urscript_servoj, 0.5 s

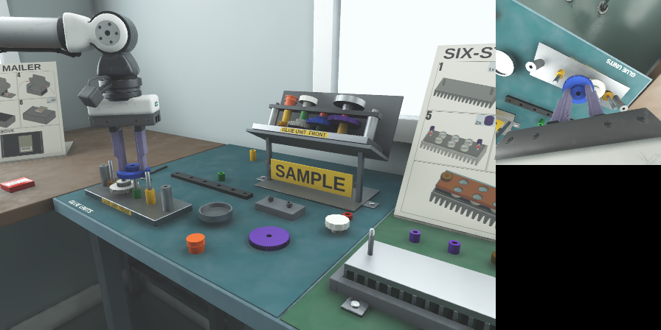R joints -75 95 90 131 86 87 94, 597 60 82, 0 0 -100, -49 87 0, 26. Torso joints 632. Base. Camera 165 -443 269, 82 49 -30, 50 -87 -4
servoj([-1.3103, 1.6600, 1.5646, 2.2897, 1.5029, 1.5195, 1.6493])
rq_move(195)
set_torso([0.632])
set_base([0.000, 0.000, 0.0000])

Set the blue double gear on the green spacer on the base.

servoj([-1.3037, 1.6343, 1.6249, 2.2917, 1.5620, 1.4912, 1.6414])
rq_move(253)
set_base([0.000, 0.000, 0.0001])
